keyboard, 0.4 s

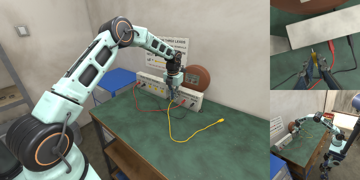R 208 486 709, 11 99 10, 70 0 -71, 12. Base. Camera 558, -4 50 86, 100 7 0

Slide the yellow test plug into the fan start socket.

> d2 w2 x12
